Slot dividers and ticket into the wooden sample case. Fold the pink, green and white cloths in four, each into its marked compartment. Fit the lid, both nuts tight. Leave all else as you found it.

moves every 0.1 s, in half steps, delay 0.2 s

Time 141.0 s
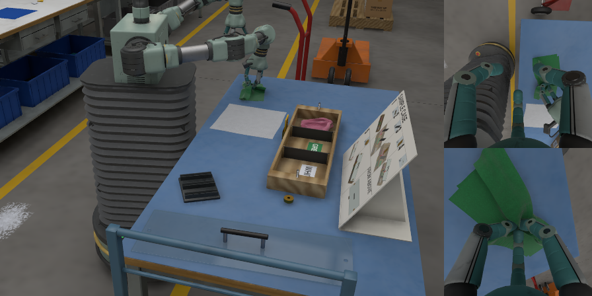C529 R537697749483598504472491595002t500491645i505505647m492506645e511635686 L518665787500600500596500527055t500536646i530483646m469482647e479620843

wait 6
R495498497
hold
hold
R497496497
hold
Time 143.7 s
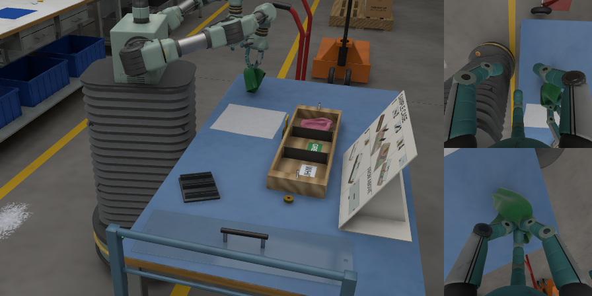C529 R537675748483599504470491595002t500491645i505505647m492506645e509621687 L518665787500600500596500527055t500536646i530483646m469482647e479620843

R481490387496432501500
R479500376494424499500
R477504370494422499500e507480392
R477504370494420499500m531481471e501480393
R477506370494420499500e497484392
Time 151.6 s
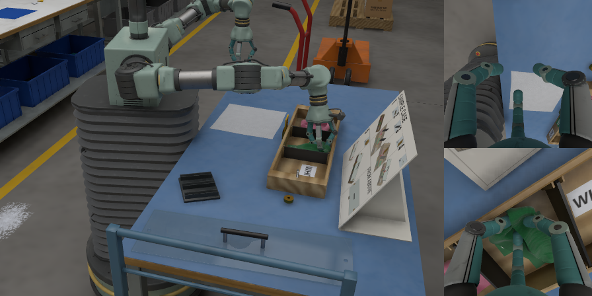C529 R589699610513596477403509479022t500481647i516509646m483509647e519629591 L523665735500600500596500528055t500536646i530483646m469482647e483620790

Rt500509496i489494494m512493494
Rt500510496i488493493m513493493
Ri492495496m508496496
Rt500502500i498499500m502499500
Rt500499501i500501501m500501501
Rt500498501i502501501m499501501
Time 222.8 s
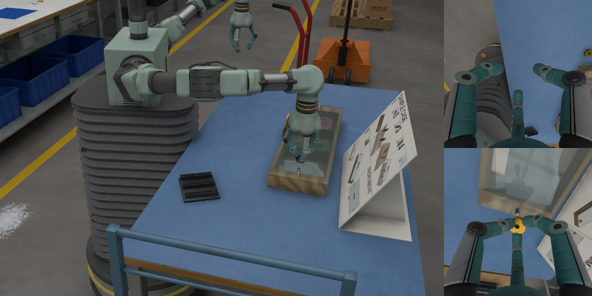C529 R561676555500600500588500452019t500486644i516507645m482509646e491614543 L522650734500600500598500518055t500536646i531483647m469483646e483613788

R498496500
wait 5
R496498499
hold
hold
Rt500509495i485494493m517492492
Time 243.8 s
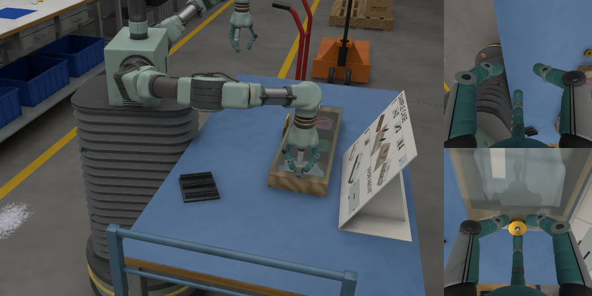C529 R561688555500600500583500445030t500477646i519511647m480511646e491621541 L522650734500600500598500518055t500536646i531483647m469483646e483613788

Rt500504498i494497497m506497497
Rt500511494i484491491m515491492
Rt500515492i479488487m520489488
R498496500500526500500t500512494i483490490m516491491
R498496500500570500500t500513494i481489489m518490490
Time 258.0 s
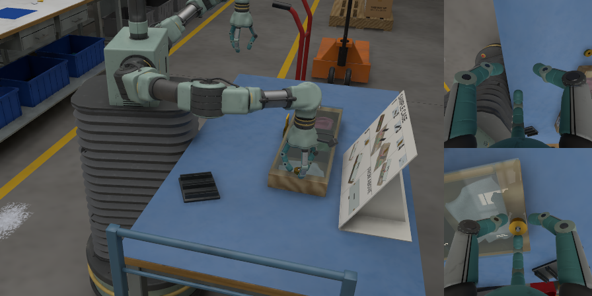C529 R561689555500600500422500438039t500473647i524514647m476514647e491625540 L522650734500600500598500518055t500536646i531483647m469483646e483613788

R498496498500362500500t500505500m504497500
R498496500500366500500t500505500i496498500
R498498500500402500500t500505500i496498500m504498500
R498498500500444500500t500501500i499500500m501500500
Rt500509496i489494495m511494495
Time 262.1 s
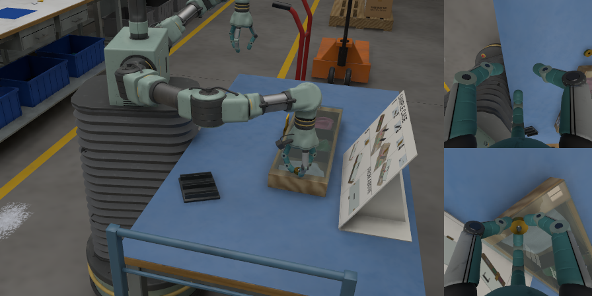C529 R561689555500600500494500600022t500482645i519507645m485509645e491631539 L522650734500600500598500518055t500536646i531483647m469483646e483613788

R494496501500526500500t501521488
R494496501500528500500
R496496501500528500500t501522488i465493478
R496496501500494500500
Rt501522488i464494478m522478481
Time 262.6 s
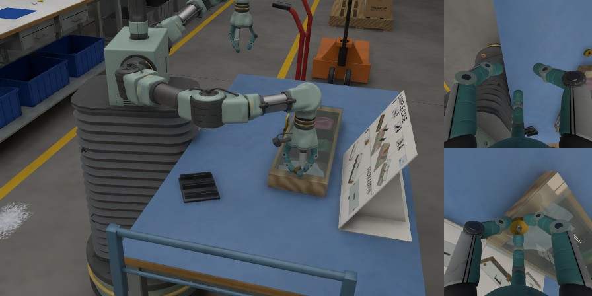C529 R561689555500600500514500599022t500481645i519506645m485510645e491632539 L522650734500600500598500518055t500536646i531483647m469483646e483613788

R500496502
Rt501521489m525477480
Rt501521489i467493479
R498498500t501521488
Rt501522488i466494478
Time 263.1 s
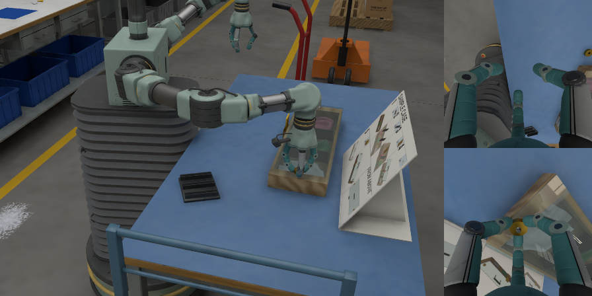C529 R560689555500600500509500600022t500482645i517507645m483510645e491632539 L522650734500600500598500518055t500536646i531483647m469483646e483613788

Rt501522488
Rt501521488m526478479
Rt501514493i476494487m519486488
Rt500503499i494499498m505496498
Rt500499500i501500500m499500500
Rt500498500i502501500m498500500
Rt500497500i502502500m497501500
hold
Rt500498500i501502500m498501500
hold
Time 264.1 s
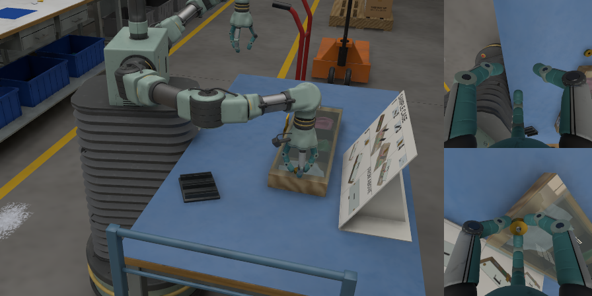C529 R561689555500600500509500600028t500478645i520508645m481511646e491632539 L522650734500600500598500518055t500536646i531483647m469483646e483613788

Rt500498500i501502500
Rt500498501i502503501m498501501
Rt500497501
Ri502502501m498501501
hold
Rt500499500i501501500
Rt500498500i501502500m498501500
R498488500t500496500i503503500m496502500
R500474502
R501452504500496500500
R502432508500490500500
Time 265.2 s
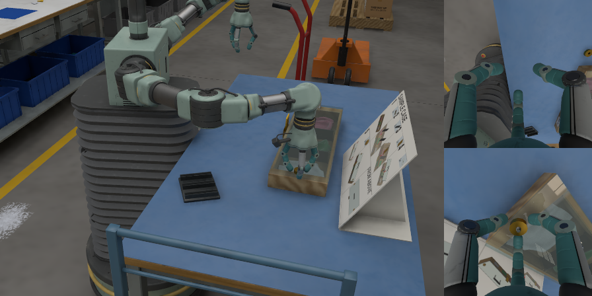C529 R560689555500600500509500600041t500471646i524514646m476514646e491631539 L522650734500600500598500518055t500536646i531483647m469483646e483613788

R505424521500472500500
R508428537500450500500
R511442551500430500500
R513454559500420500500
R512466555500426500500
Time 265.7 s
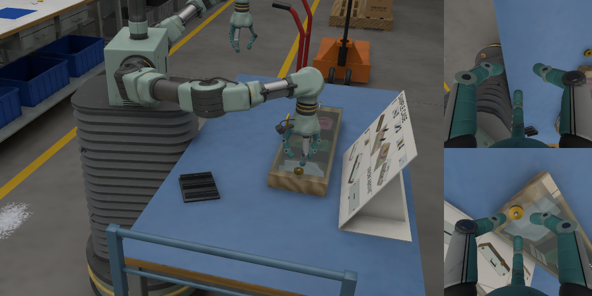C529 R562677558500600500496500600044t500470646i526515646m474515646e493624542 L522650734500600500598500518055t500536646i531483647m469483646e483613788

R509476543500440500500
R506486527500462500500
hold
hold
hold
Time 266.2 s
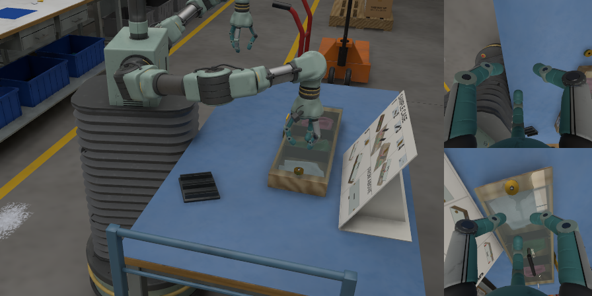C529 R565670568500600500449500586044t500470646i526515646m474515646e497619548 L522650734500600500598500518055t500536646i531483647m469483646e483613788

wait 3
R496498499
hold
hold
R496496499
hold
hold
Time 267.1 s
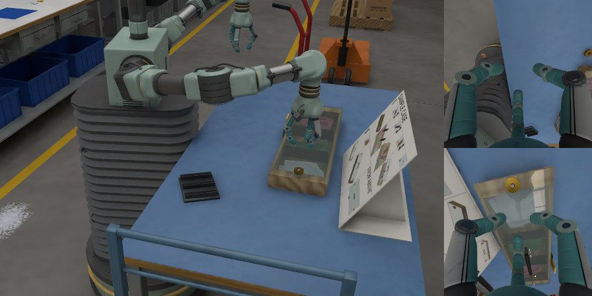C529 R564670568500600500448500586044t500470646i526515646m474515646e497619548 L522650734500600500598500518055t500536646i531483647m469483646e483613788

hold
B500501502
B501507514
B502517532
B504526549
B504530557
B504529555
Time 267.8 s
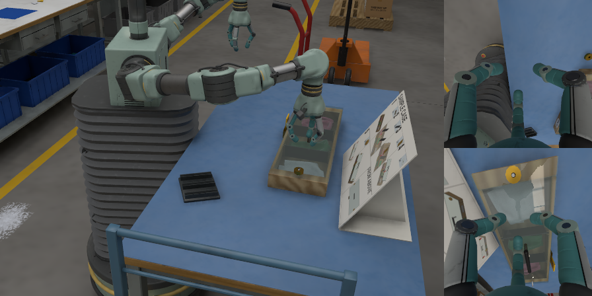C529 R568671575500600501445499583044t500470646i526515646m474515646e502619554 L519649739500600501598500522055t500536646i531483647m469483646e478613794

B503523544
B502512525
B501506514
B503509520
B507518538
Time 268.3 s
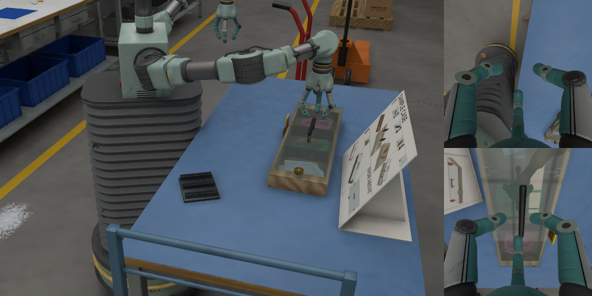C529 R583669617500600499432501573044t500470646i526515646m474515646e521619581 L507650771500600499593500538055t500536646i531483647m469483646e457613814

B509525552
B510529557
B509527552
B507520538
B503509518
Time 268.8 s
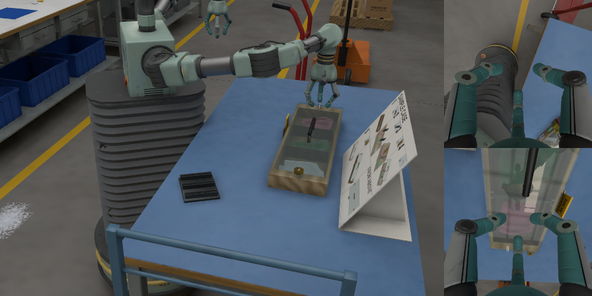C529 R592670647500600500422500563045t500470646i526515646m474515646e535618605 L496650789499600500587501550055t500536646i531483647m469483646e440613826

hold
hold
hold
hold
hold
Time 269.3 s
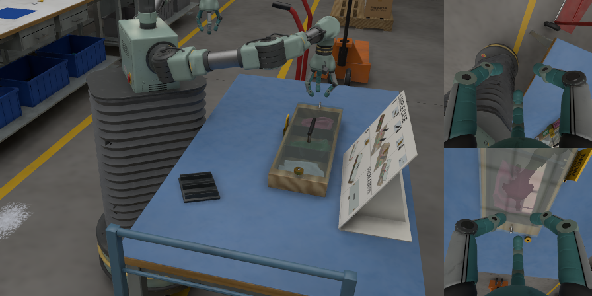C529 R594670662500600500418500558045t500470646i526515646m474515646e540619617 L488649797500600500583500556055t500536646i531483647m469483646e431613832

hold
hold
hold
hold
hold
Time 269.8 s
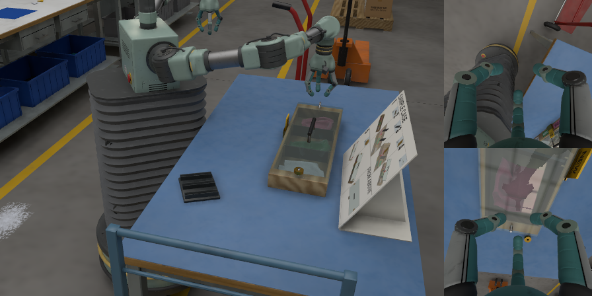C529 R594670664500600500418500558045t500470646i526515646m474515646e540619618 L488650799500600500583500556055t500536646i531483647m469483646e431613832

hold
R496502509500488500500
R494508518500474500500
R492518537500450500500
R489526552500430500500
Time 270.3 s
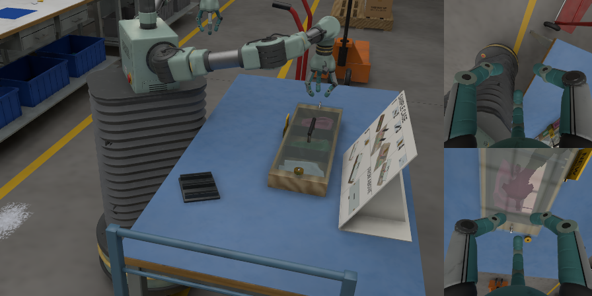C529 R594670663500600500418500557045t500470646i526515646m474515646e540619618 L488650799500600500583500556055t500536646i531483647m469483646e431613832

R488534566500412500500
R487538572500404500500
R486540575500400500500
R486538575500398500500
R486538575500398500500
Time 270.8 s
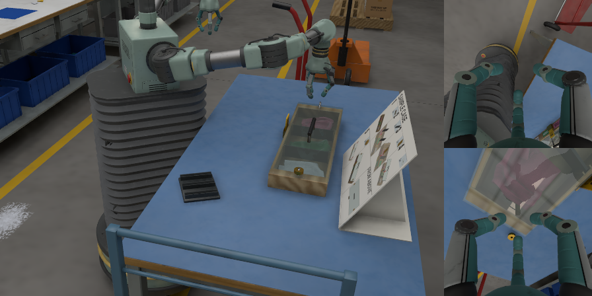C529 R592676674500600500401500511045t500470646i526515646m474515646e542620624 L488650799500600500583500556055t500536646i531483647m469483646e431613832

R486538575500398500500
R488538574502398500500
R487538572502400500500
R489536570502402500500
R488532566500408500500
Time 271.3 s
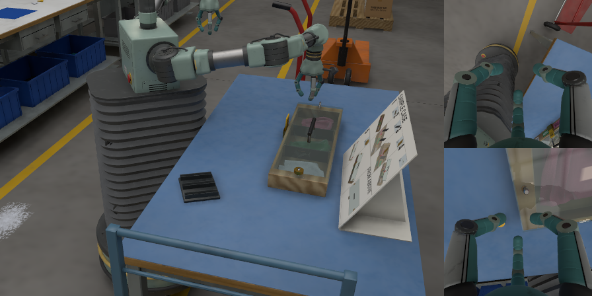C529 R590685690500600499419499442045t500470646i526515646m474515646e545623636 L488650799500600500583500556055t500536646i531483647m469483646e431613832

R489526554500424500500
R492520539500444500500
R494510520502468500500
hold
hold
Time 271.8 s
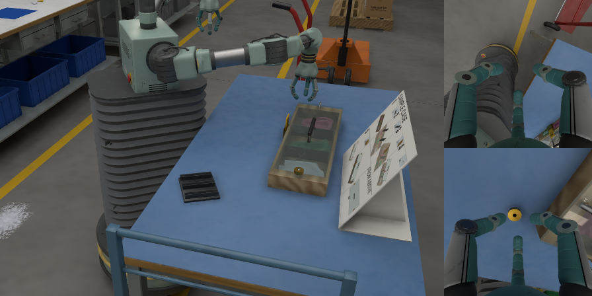C529 R588692704500600499469499405045t500470646i526515646m474515646e545627648 L488650799500600500583500556055t500536646i531483647m469483646e431613832

hold
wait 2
R497500497
R497506495
R497514495
R497526495
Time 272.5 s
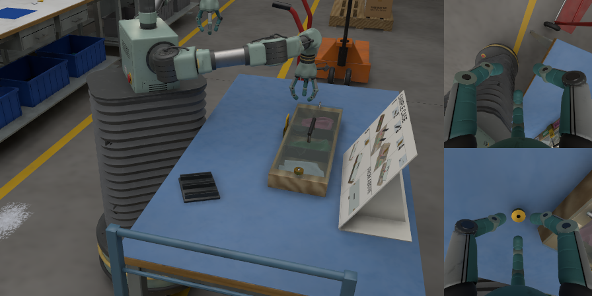C529 R588692704500600500473500404045t500470646i526515646m474515646e545627648 L488650799500600500583500556055t500536646i531483647m469483646e431613832

R497536497t500502500i498499500m502499500
R497542497t500505499i493496498m507496498
R497542497t500502500i498499500m502499500
R497536497t500507498i492495497m508495497
R497524497t500499501i502501501m498501501
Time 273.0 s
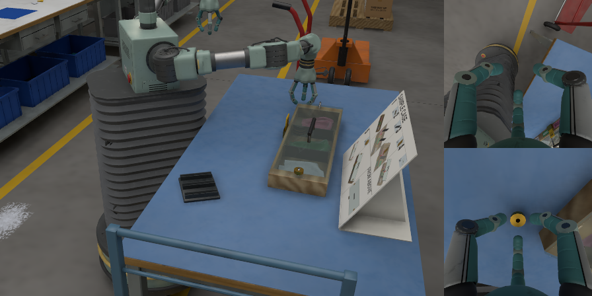C529 R587698704500600500473500404041t500472646i524514646m476514646e546630647 L488650799500600500583500556055t500536646i531483647m469483646e431613832

R498512498
hold
hold
Rt500499500
hold
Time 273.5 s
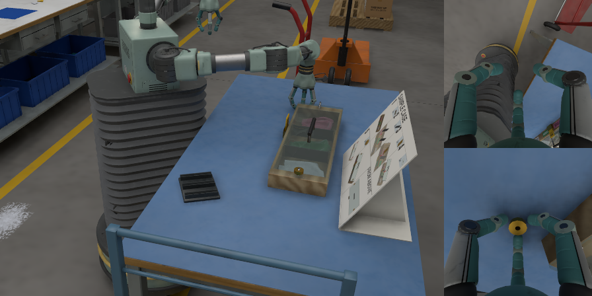C529 R587703704500600500472500404038t500473647i523513646m477513646e546633647 L488650799500600500583500556055t500536646i531483647m469483646e431613832

hold
Rt500505500i496498500m504498500
hold
Rt500505500i496498500m504498500
Rt500505500i496498500m504498500
Rt500504500i496498500m504498500
Rt500504498i495497498m505497498
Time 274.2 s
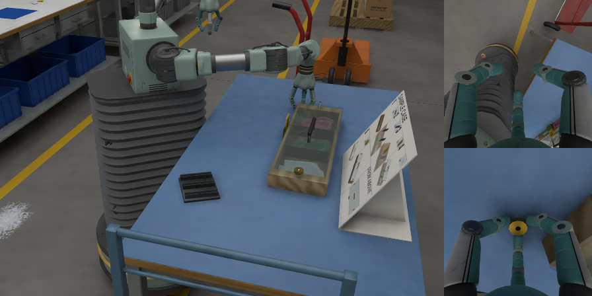C529 R587703704500600500472500404031t500477647i520512646m480512646e546633647 L488650799500600500583500556055t500536646i531483647m469483646e431613832

Rt500511495i486491493m514492493
Rt500516492i480488488m520488488
Rt500516492
Rt500517491i480488488m520488488
Rt500514494i485491492m515491492
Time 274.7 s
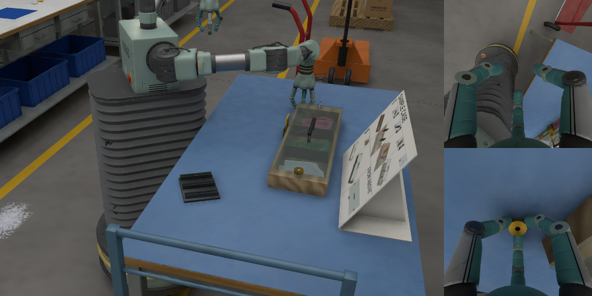C529 R587703704500600500472500404023t500480646i517510645m484510645e546634647 L488650799500600500583500556055t500536646i531483647m469483646e431613832

Rt500514494i484490491m516490491
Rm516489491
hold
R499496496
R499486496
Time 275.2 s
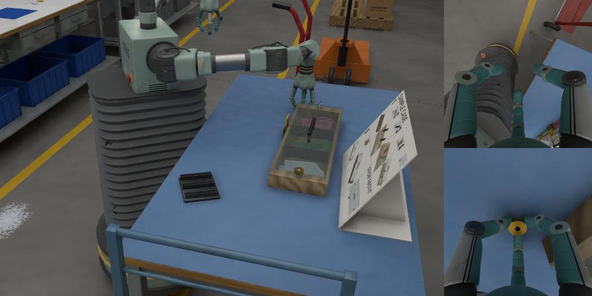C529 R587704704500600500472500404023t500480646i517510645m484510645e546634647 L488650799500600500583500556055t500536646i531483647m469483646e431613832

R499472494500498498500i485490491m515490491
R503454487500486498500
R507440478500472500500
R516434462500450500500t500515493i484490491m516489491
R524434450500430500500t500517492i481488489m518488489
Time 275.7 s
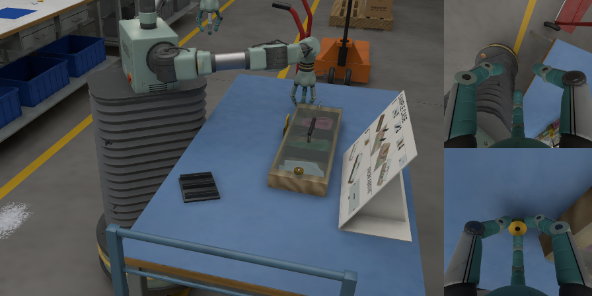C529 R588699703501600500476500403023t500480646i517510645m484510645e546631646 L488650799500600500583500556055t500536646i531483647m469483646e431613832

R528438441500416500500t500519490i479487487m520487487
R531442436500408500500t500520490i478486486m521486486
R532444433498406500500
R532444433498404500500
R531444436498406500500
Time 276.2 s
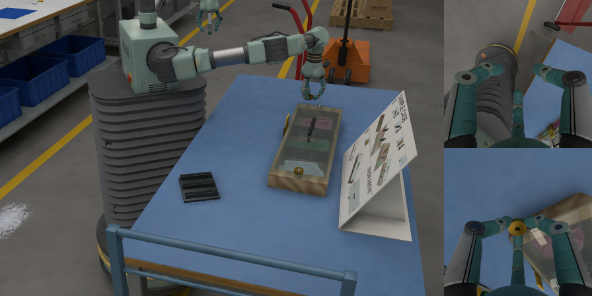C529 R593687693500600500528500404023t500481646i516510645m484510645e545623641 L488650799500600500583500556055t500536646i531483647m469483646e431613832

R527448439500412500500
R522458450500428500500
R515468464500448500500
R507480478500470500500
R504490489
